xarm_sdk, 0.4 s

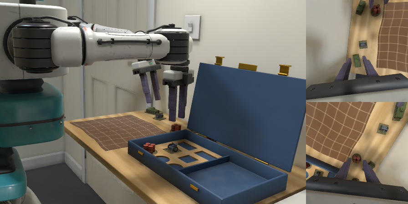R 549 -21 58, 0 0 -100, 93 38 0, 47. L 586 218 68, 15 -21 -97, -94 -33 -8, 45. Base. Camera -63 -913 364, 48 84 -23, 87 -49 3
right.set_servo_cartesian([548.7, -21.5, 58.5, -179.9, 0.2, 112.2])
right.set_gripper_position(312)
left.set_servo_cartesian([586.2, 217.9, 67.8, -175.4, -14.1, -72.0])
left.set_gripper_position(296)
base.move(0.0, 0.0, 0.0)

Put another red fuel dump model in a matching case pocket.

right.set_servo_cartesian([548.9, -22.5, 56.5, -180.2, 0.2, 112.3])
left.set_servo_cartesian([592.7, 233.0, 55.3, -175.9, -14.2, -68.7])
base.move(0.1, -0.1, 0.0)
